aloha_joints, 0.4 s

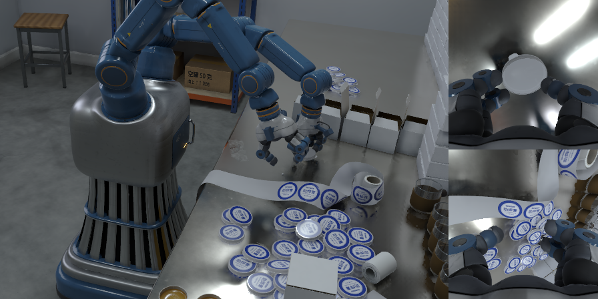R joints -12 31 -34 102 1 18 -7, 562 -337 132, 46 -10 -88, 86 -18 47, 53, tips 0 -38 110, 15 37 111, -15 37 111. L joints -26 80 -10 40 -8 70 82, 600 -83 30, -2 -2 -100, -58 -82 2, 46, tips 0 35 109, 15 -36 111, -16 -31 109. Torso joints 69. Camera 639 -1519 803, -17 85 -49, 97 23 6
[-0.449, 1.391, -0.170, 0.691, -0.142, 1.214, 1.425, 0.40, 0.000, 0.035, 0.109, 0.015, -0.036, 0.111, -0.016, -0.031, 0.109, -0.204, 0.539, -0.593, 1.776, 0.021, 0.311, -0.125, 0.46, 0.000, -0.038, 0.110, 0.015, 0.037, 0.111, -0.015, 0.037, 0.111, 0.069]

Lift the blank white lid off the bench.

[-0.457, 1.366, -0.171, 0.695, -0.142, 1.236, 1.424, 0.27, 0.000, 0.029, 0.105, 0.015, -0.028, 0.108, -0.015, -0.027, 0.107, -0.203, 0.539, -0.592, 1.776, 0.021, 0.311, -0.125, 0.46, 0.000, -0.038, 0.109, 0.015, 0.037, 0.112, -0.015, 0.037, 0.112, 0.069]
